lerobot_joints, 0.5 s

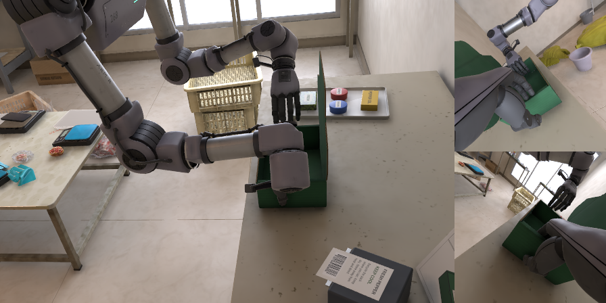R joints 14 -2 86 45 -104 -91, 429 -122 828, -3 15 -99, -19 97 16, 6, tips 17 40 121, 22 61 124, 5 60 124, -12 59 121, -31 60 109. L joints 0 6 112 54 -99 -68, 390 150 889, 3 -19 -98, -11 98 -19, 42, tips 15 -18 124, 23 -75 125, 5 -75 125, -13 -76 122, -34 -76 109. Torso joints 532. Base. Camera 574 -929 1512, -26 80 -54, 96 23 -13
{"right_j1.pos": 13.8, "right_j2.pos": -2.2, "right_j3.pos": 85.7, "right_j4.pos": 44.7, "right_j5.pos": -104.3, "right_j6.pos": -90.7, "right_grip.pos": 6, "right_thumb_x.pos": 16.8, "right_thumb_y.pos": 39.6, "right_thumb_z.pos": 121.2, "right_index_x.pos": 21.7, "right_index_y.pos": 60.6, "right_index_z.pos": 124.4, "right_middle_x.pos": 5.0, "right_middle_y.pos": 59.8, "right_middle_z.pos": 123.7, "right_ring_x.pos": -11.9, "right_ring_y.pos": 59.5, "right_ring_z.pos": 120.5, "right_little_x.pos": -30.9, "right_little_y.pos": 60.5, "right_little_z.pos": 108.9, "left_j1.pos": 0.3, "left_j2.pos": 6.0, "left_j3.pos": 112.3, "left_j4.pos": 54.3, "left_j5.pos": -98.6, "left_j6.pos": -67.8, "left_grip.pos": 44, "left_thumb_x.pos": 15.2, "left_thumb_y.pos": -18.0, "left_thumb_z.pos": 124.0, "left_index_x.pos": 23.1, "left_index_y.pos": -75.4, "left_index_z.pos": 124.9, "left_middle_x.pos": 5.0, "left_middle_y.pos": -75.4, "left_middle_z.pos": 125.1, "left_ring_x.pos": -13.4, "left_ring_y.pos": -76.0, "left_ring_z.pos": 121.5, "left_little_x.pos": -34.1, "left_little_y.pos": -75.9, "left_little_z.pos": 109.1, "t1.pos": 532.2, "forward.pos": 0.0, "left.pos": 0.0, "turn_left.pos": 0.0}

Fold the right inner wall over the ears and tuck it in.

{"right_j1.pos": 13.7, "right_j2.pos": -2.3, "right_j3.pos": 85.2, "right_j4.pos": 44.6, "right_j5.pos": -103.9, "right_j6.pos": -90.9, "right_grip.pos": 27, "right_thumb_x.pos": 15.2, "right_thumb_y.pos": 24.1, "right_thumb_z.pos": 123.8, "right_index_x.pos": 22.8, "right_index_y.pos": 71.5, "right_index_z.pos": 125.2, "right_middle_x.pos": 5.0, "right_middle_y.pos": 69.7, "right_middle_z.pos": 125.2, "right_ring_x.pos": -13.1, "right_ring_y.pos": 70.2, "right_ring_z.pos": 121.1, "right_little_x.pos": -32.8, "right_little_y.pos": 71.0, "right_little_z.pos": 109.0, "left_j1.pos": 0.2, "left_j2.pos": 5.3, "left_j3.pos": 111.8, "left_j4.pos": 53.0, "left_j5.pos": -99.0, "left_j6.pos": -68.3, "left_grip.pos": 45, "left_thumb_x.pos": 15.3, "left_thumb_y.pos": -18.1, "left_thumb_z.pos": 124.0, "left_index_x.pos": 23.1, "left_index_y.pos": -75.2, "left_index_z.pos": 124.9, "left_middle_x.pos": 5.0, "left_middle_y.pos": -77.2, "left_middle_z.pos": 127.1, "left_ring_x.pos": -13.3, "left_ring_y.pos": -75.6, "left_ring_z.pos": 121.6, "left_little_x.pos": -33.9, "left_little_y.pos": -76.0, "left_little_z.pos": 109.1, "t1.pos": 531.6, "forward.pos": 0.0, "left.pos": -0.1, "turn_left.pos": 0.0}
